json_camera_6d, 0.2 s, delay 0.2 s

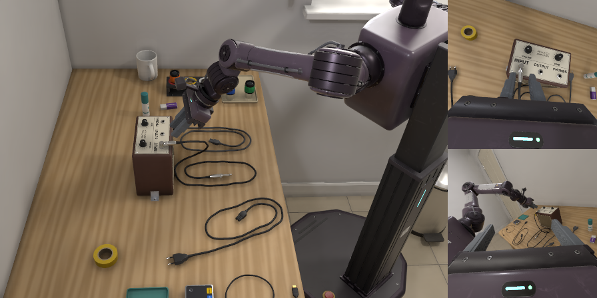R 218 -499 1502, -53 62 -58, -80 -15 58, 110. L -132 -56 1295, -62 60 51, -18 -74 65, 24. Camera 1085, 4 -73 -68
{"right": {"position": [0.218, -0.499, 1.502], "rotation": [-0.273, -0.768, -0.579, -0.803, -0.150, 0.577], "gripper": 0.110}, "left": {"position": [-0.132, -0.056, 1.295], "rotation": [-0.765, -0.310, -0.564, -0.178, -0.740, 0.649], "gripper": 0.024}}

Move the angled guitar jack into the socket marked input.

{"right": {"position": [0.218, -0.499, 1.502], "rotation": [-0.271, -0.769, -0.579, -0.803, -0.151, 0.576], "gripper": 0.110}, "left": {"position": [-0.084, -0.099, 1.266], "rotation": [-0.767, -0.308, -0.563, -0.180, -0.739, 0.649], "gripper": 0.024}}
